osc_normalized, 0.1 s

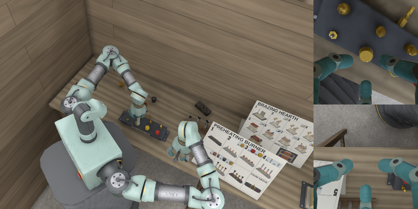R 375 -219 1112, 0 0 -100, 0 100 0, 41, tips 0 -29 147, 25 14 147, -25 14 147. L 373 141 958, 0 0 -100, 100 -1 0, 42, tips 0 29 146, 25 -14 146, -25 -14 147. Base. Camera -100 -503 2232, 40 42 -81, 81 -58 10

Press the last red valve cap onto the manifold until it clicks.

[0.000, 0.000, 0.000, 0.000, 0.000, 0.000, 0.42, 0.000, 0.000, 0.000, 0.000, 0.000, 0.000, 0.000, 0.000, 0.000, 0.001, -0.002, 0.001, 0.000, 0.000, 0.000, 0.42, 0.000, 0.000, 0.000, 0.000, 0.000, 0.000, 0.000, 0.000, 0.000, 0.000, 0.000, 0.000]
